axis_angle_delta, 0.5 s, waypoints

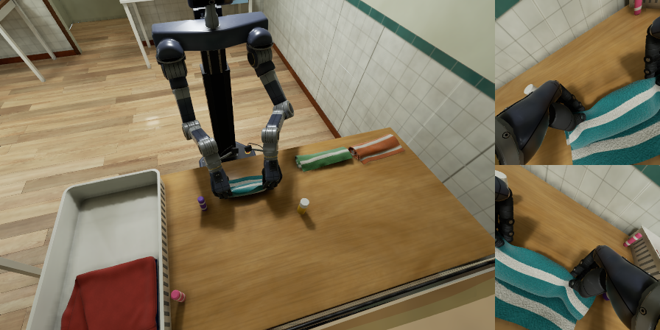R 628 -88 858, 4 17 -98, 100 -2 4, 3, tips 16 33 125, 21 51 126, 3 50 127, -13 48 122, -27 49 109. L 634 81 858, 3 -17 -98, -100 0 -3, 1, tips 16 -36 125, 21 -51 126, 3 -52 126, -13 -47 122, -27 -49 109. Base. Camera 1124 -126 1733, -58 15 -80, 26 97 -1

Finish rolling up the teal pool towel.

right position: 0.1 0.1 1.1; rotation: -0.01 -1.00 0.05 17.7; gripper: 0.0; thumb: 0.3 3.5 -1.6; index: -0.2 -2.0 -1.0; middle: 0.2 -1.2 -0.6; ring: 0.0 0.0 -0.1; little: 0.0 0.0 0.0
left position: 0.0 0.0 1.1; rotation: -0.01 -1.00 0.00 17.7; gripper: 0.0; thumb: 0.3 -3.3 -1.5; index: -0.2 2.0 -0.9; middle: 0.1 1.1 -0.6; ring: 0.0 0.0 0.0; little: 0.0 -0.1 0.0
base: 0.0 0.0 0.0
